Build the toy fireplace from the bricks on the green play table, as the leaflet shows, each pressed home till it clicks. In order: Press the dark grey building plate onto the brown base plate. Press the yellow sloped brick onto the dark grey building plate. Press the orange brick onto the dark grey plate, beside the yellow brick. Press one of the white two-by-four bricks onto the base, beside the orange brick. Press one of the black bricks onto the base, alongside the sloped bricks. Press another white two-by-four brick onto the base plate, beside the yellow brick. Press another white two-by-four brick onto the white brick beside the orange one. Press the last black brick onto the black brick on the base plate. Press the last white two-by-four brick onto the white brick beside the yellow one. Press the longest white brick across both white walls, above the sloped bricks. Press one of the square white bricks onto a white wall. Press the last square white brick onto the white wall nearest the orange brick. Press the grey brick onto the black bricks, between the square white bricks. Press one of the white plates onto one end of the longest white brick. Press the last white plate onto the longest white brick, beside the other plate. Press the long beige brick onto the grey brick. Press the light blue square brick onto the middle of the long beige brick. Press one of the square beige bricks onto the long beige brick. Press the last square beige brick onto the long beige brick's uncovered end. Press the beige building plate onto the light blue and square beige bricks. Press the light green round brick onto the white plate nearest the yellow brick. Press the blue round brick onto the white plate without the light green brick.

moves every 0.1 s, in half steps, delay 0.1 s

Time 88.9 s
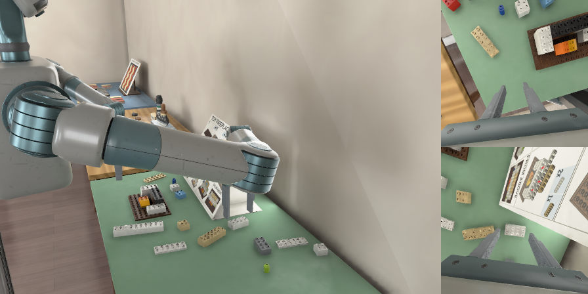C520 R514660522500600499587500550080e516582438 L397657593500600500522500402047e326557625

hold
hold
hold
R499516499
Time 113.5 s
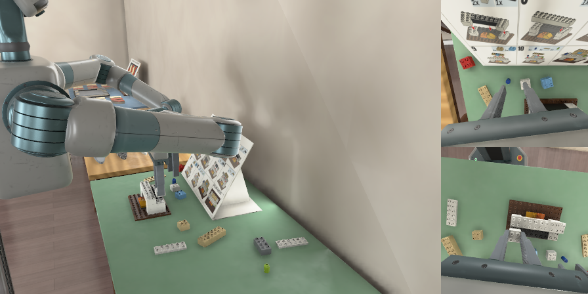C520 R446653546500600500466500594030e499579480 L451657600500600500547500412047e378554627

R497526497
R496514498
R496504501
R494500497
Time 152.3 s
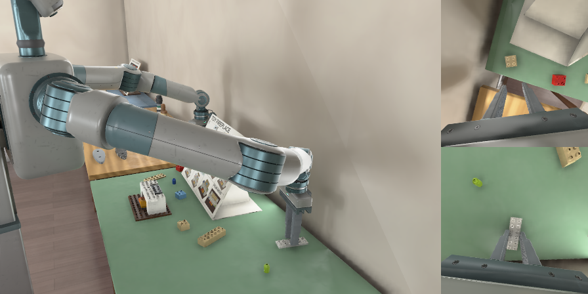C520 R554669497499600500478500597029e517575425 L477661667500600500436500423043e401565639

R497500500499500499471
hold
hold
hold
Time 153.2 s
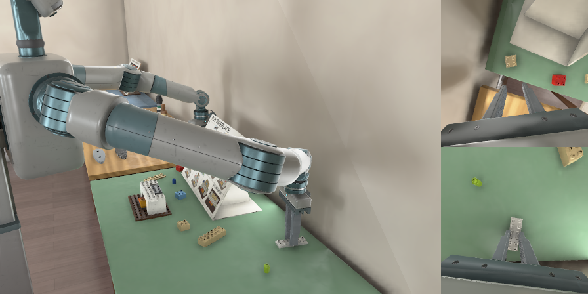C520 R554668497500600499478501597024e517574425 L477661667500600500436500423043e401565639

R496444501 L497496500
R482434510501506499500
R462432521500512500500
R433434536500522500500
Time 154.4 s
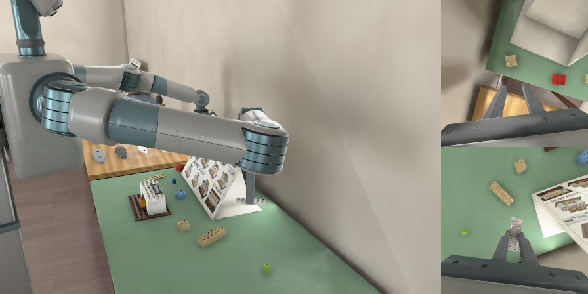C520 R518641518500600500518500598024e520566433 L477661668500600500436500423043e401564639

R375448567500540500500
R373462569501540501500
R372480570500540503500
R370496571500542503500
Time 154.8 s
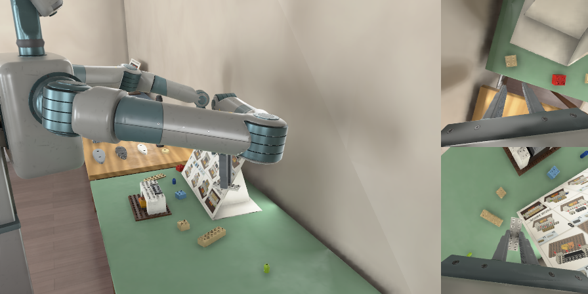C520 R499634529500600500540500592024e521566447 L477661668500600500436500423043e401564639

R370506571500542500500e491524618
R370510571500542500500e484524625
R367510571500542500500
R369510570501542501500
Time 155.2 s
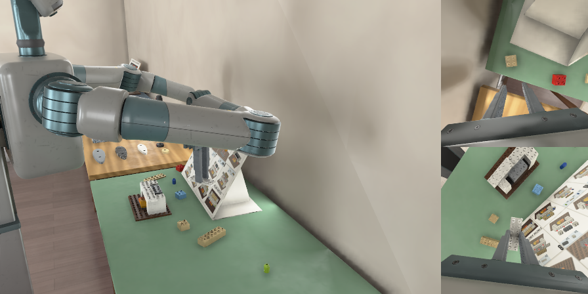C520 R478636541500600499560500580024e519570467 L477661668500600500436500423043e401564639

R369512570501542501500
R369512570501542501500
R370512571500542500500
R370512571501542499500
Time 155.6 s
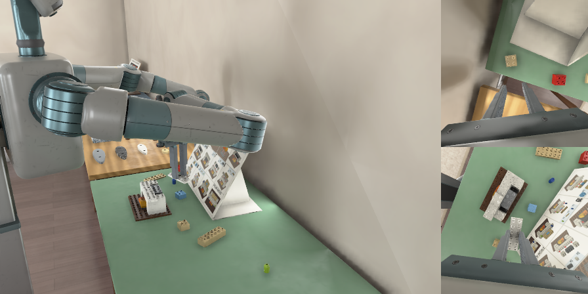C520 R458638553500600499576501564024e512575488 L477661668500600500436500423043e401564639

R370512571501542499500
R369512570503542500500
R373514569503540500500
R397522556501534501500
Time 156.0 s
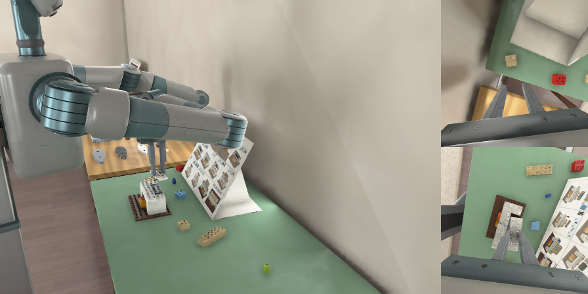C520 R438640564500600499589500545024e500581508 L477661668500600500436500423043e401564639

R423530540501524501500
R455532522
R478530509
R490524501
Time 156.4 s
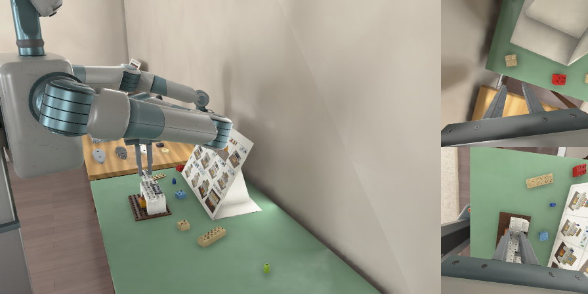C520 R428645570500600500593501536024e493585516 L477661668500600500436500423043e401564639

R499518499
R500512497500502500500
R500508497
hold
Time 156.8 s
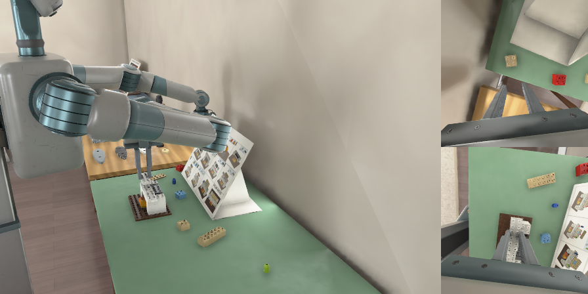C520 R428648570499600500594501535024e492587515 L477661668500600500436500423043e401564639

hold
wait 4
R500500494
hold
hold
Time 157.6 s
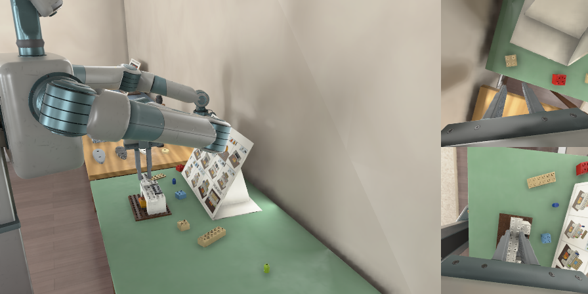C520 R428648570500600500594501535024e492587515 L477661668500600500436500423043e401564639

R500498497
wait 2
R500506497
R500514497501500499500
R500522494
R500522494
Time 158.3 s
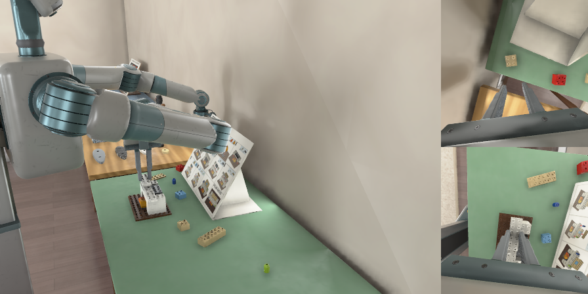C520 R428650570500600500594500535024e492588515 L477661668500600500436500423043e401564639

R499516496
R499506499
R497500497
R497500494
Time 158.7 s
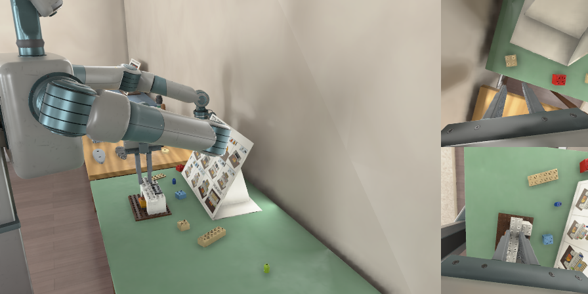C520 R428652569500600500594500535024e492589514 L477661668500600500436500423043e401564639

R502500493
R506500495
R504500499
R500502503
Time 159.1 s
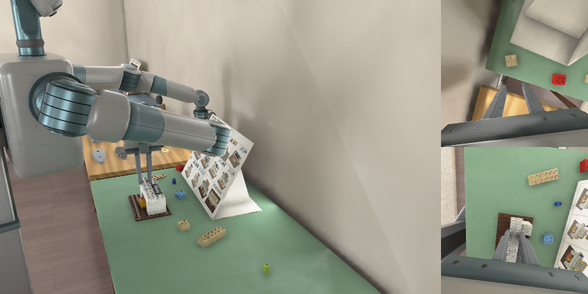C520 R428652569500600500594500535024e492589514 L477661668500600500436500423043e401564639

R499510501
R499520499
R497528497
R497534497
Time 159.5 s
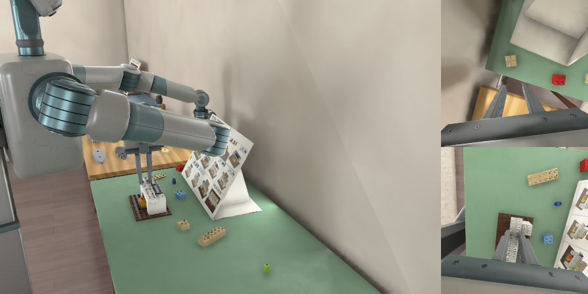C520 R428652569500600500594500535024e492589514 L477660668500600500436500423043e401565639

R497534497
hold
hold
hold
R497514497
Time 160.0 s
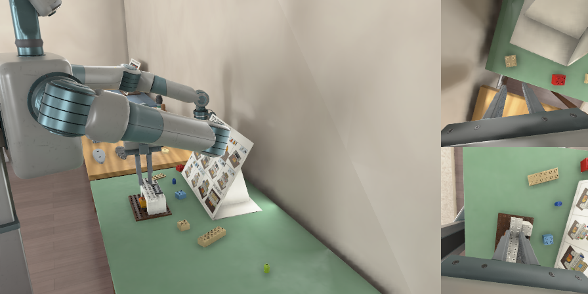C520 R428653569500600500594500535024e492590514 L477660667500600500436500423043e401565639

R497500497
R497496497
R497496497500500500513
hold
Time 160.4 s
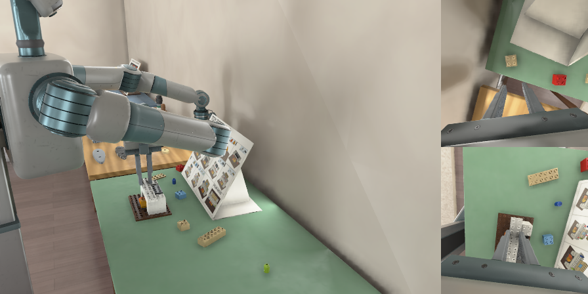C520 R428653569500600500594500535024e492590514 L477661668500600500436500423043e401565639

hold
hold
R500496497
R500488497
R503476494
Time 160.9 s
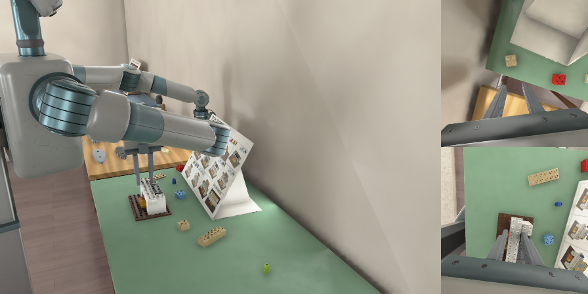C520 R428653569500600500594500535037e492589514 L477661668500600500436500423043e401564639

R516466482500508500500
R533462465500516500500
R558470436500530500500
R581484414500540500510
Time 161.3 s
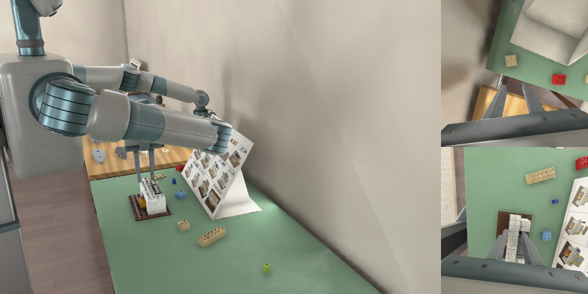C520 R431648566500600500595500530037e496587510 L477661668500600500436500423043e401564639

R596496397500548500500
R602500392500550500500
R603502391500552500500
R603502391499552501500
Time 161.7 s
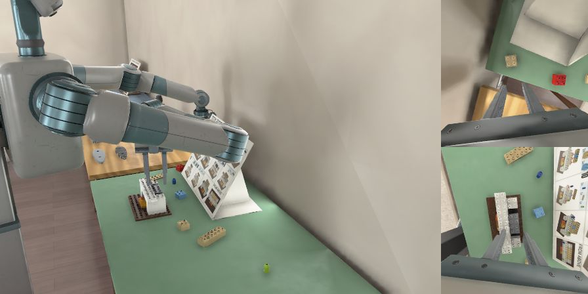C520 R446647551500600501600500505047e508588489 L477661668500600500436500423043e401564639

R603502391499552501500
R605504389497552500500
R605510389499552499500
R603518391499552499500
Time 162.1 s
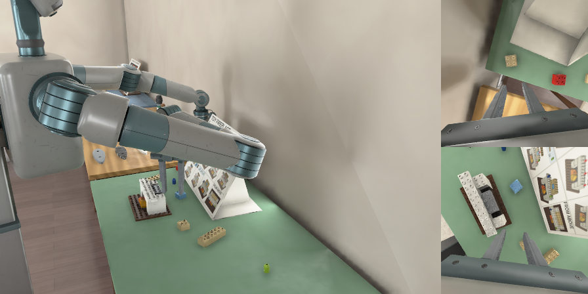C520 R462647534500600500597501476047e515588464 L477661668500600500436500423043e401564639

R603524391499552499500
R603526391500552500500e500484336
R602526392500552500500e493478340
R599528395499548499500e486476351
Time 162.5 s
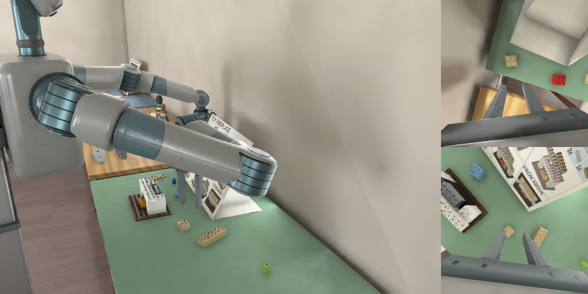C520 R479651517500600500586501450047e516586437 L477661668500600500436500423043e401564639

R579534415499540499500
R557540438499528499500
R531540466
R516532482500508497500
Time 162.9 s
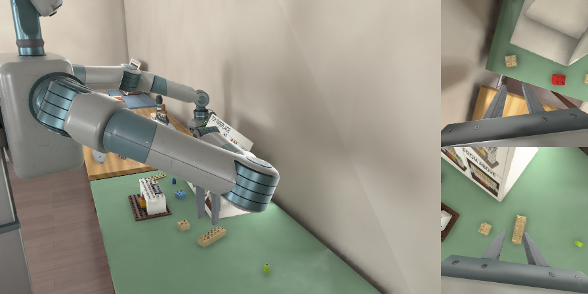C520 R491657504500600500574500433047e513585421 L477660667500600500436500423043e401565639

R503520494
hold
R499502499500500500500
hold
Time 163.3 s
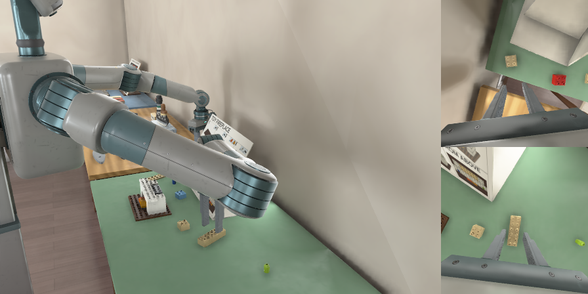C520 R493660502500600500572500431047e512586420 L477661668500600500436500423043e401565639

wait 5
R499498501
hold
hold
R497514503
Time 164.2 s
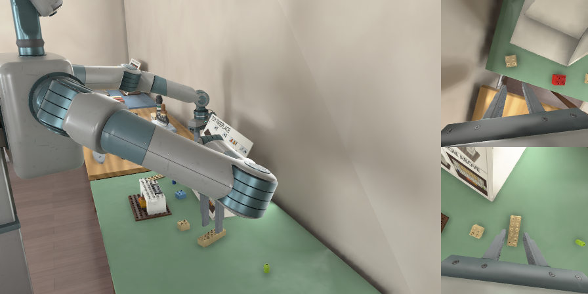C520 R493660503500600500573500431047e512586420 L477661668500600500436500423043e401564639

R497528503500498500500
R496538501
R496536501
R497526500
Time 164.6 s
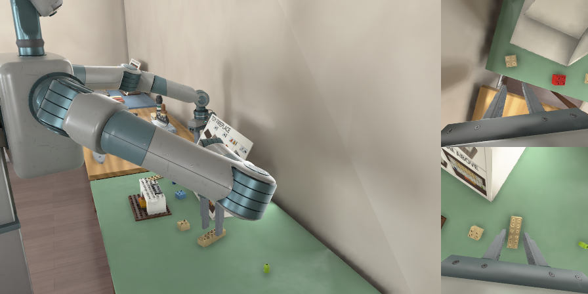C520 R492665503500600500573500432047e511588421 L477661668500600500436500423043e401565639

hold
hold
R499500499501500499460
R499498499501500499460
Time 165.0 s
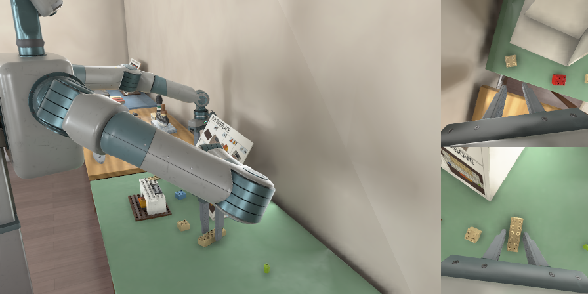C520 R492667503500600500573500432047e511589421 L477661668500600500436500423043e401564639

R499498499500500500460
R499498499500500500490
R499496501500500500490
R499488501500500500490
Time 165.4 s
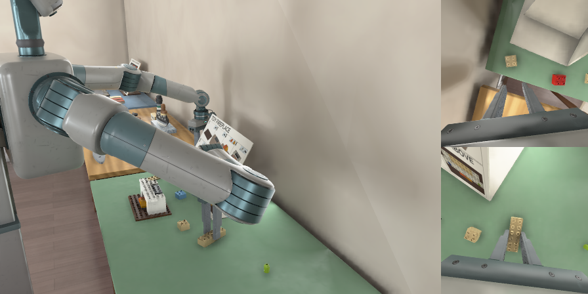C520 R492667503500600500573500432030e511589421 L477661668500600500436500423043e401565639

R499476501
R499460499
R496448501
R487440512500492500500
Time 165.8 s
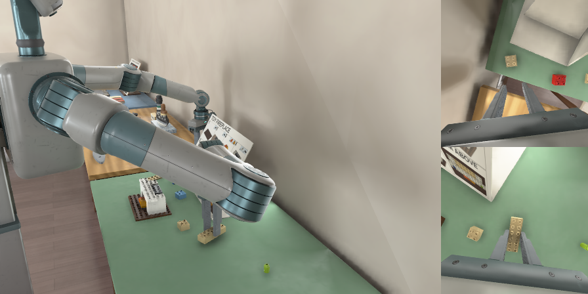C520 R492662503500600500573500432030e512587421 L477661668500600500436500423043e401565639

R472438528500484500500e519478545
R451444550500472500500
R434450570500460500500
R422456584500454500500
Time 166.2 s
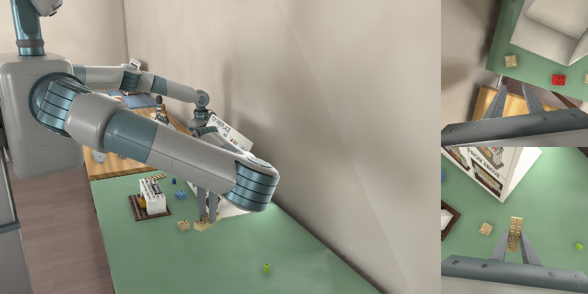C520 R486654510500600500581500442030e515585430 L477661668500600500436500423043e401565639

R416458589500450500500
R413458592500450500500
R413460592500448500500e501496647
R413464592500448500500e495490647
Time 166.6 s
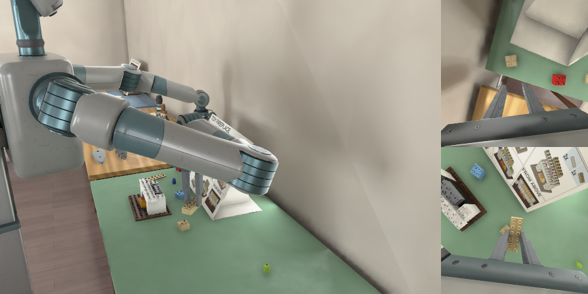C520 R473647524500600500594500466030e516586452 L477661668500600500436500423043e401564639

R413468589500448500500
R415474591500450500500
R413478589501450501500
R415482591501450501500
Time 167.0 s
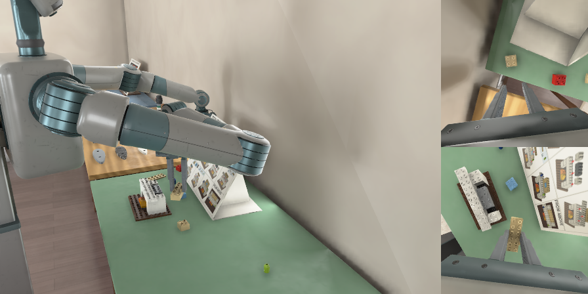C520 R460643539500600500600500494030e514584475 L477661668500600500436500423043e401564639

R415482591501448501500
R413484589501448501500
R416486586501450499500
R430500571501460499500
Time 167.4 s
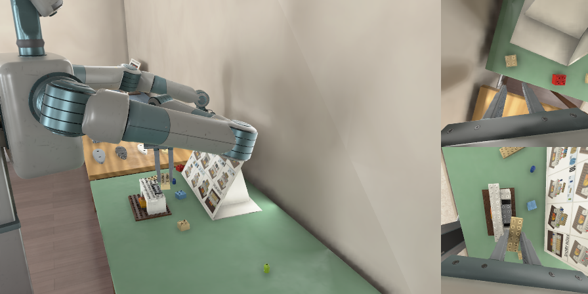C520 R447641554500600500598500522030e507583495 L477661668500600500436500423043e401564639

R448514553503470500500
R470524530501482501500
R485524513
R494522503
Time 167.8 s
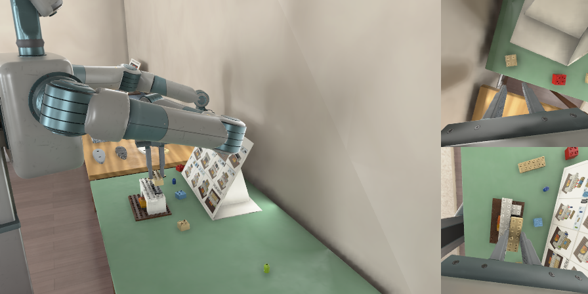C520 R441644561500600500594500535030e502584503 L477661668500600500436500423043e401564639

R497518500
R499512499
R499508499
hold
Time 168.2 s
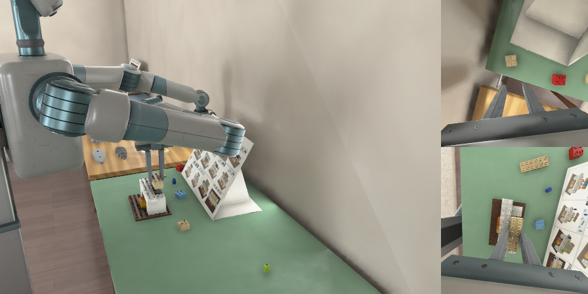C520 R440646561500600500594500535030e502585503 L477661668500600500436500423043e401564639

R500502497
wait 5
R499498496
hold
hold
R500498497
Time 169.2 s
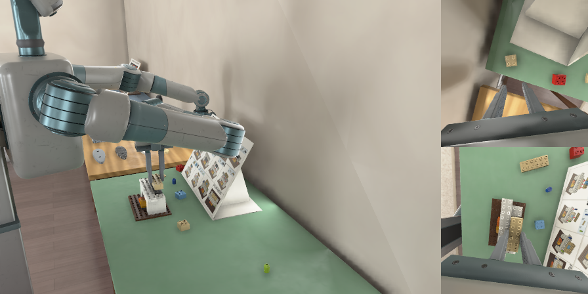C520 R440647561499600500594500535030e502586503 L477661668500600500436500423043e401564639

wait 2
R500506497
R499514496
R497520494
R496522496
R496516498501500499500
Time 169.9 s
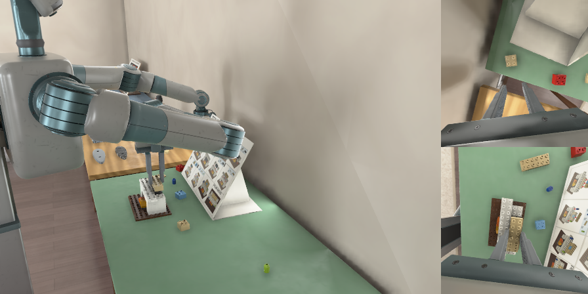C520 R440649561499600500594501535030e501587502 L477661668500600500436500423043e401564639

R496508501
R494500497
R496498493
R500498492
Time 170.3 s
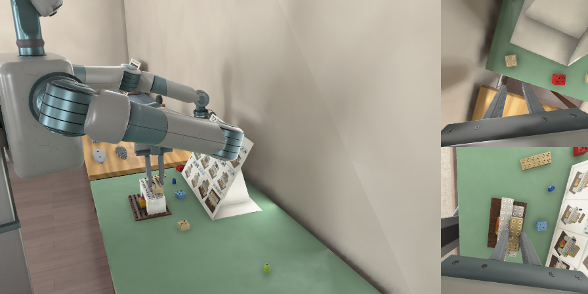C520 R440651561500600500594500535030e501588503 L477661668500600500436500423043e401564639

R506498495
R504500502
R500500506
R497506503
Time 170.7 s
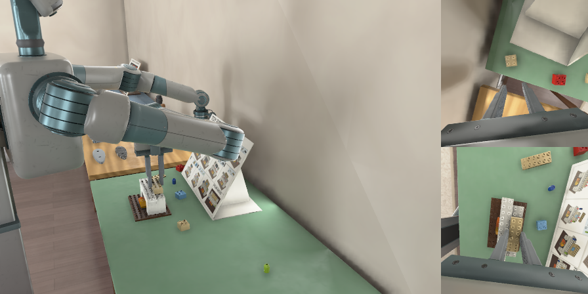C520 R440651561500600500594500535030e501588502 L477661668500600500436500423043e401564639

R497514497
R499520496
R499524496
R499526496
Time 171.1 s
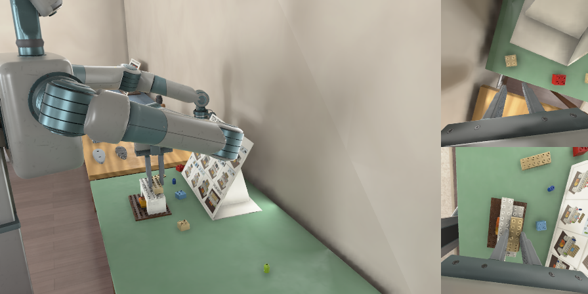C520 R440651561500600501594499535030e501588502 L477660668500600500436500423043e401565639

hold
hold
hold
R499510496
R499502496500500500510
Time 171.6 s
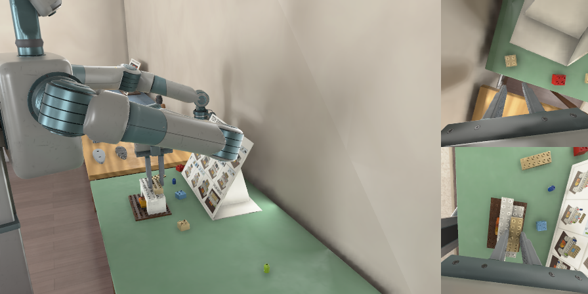C520 R440651561500600501594500535030e501589502 L477661668500600500436500423043e401565639

R499500496500500500507
R499494496500500500500
R499484496
R499472496
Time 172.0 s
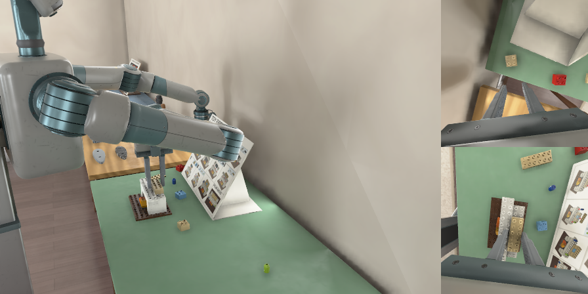C520 R440651561500600500594500535037e501589502 L477661668500600500436500423043e401565639

R500468497
R503470500500498500500
R519470512500492500500
R541470528500484500500
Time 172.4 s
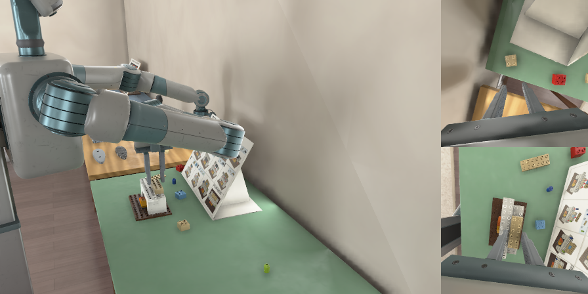C520 R441647561500600500593500536037e502585503 L477661668500600500436500423043e401564639

R571478546500474500500
R593494561500464500510
R593528561500464500500
R581560554500470500500
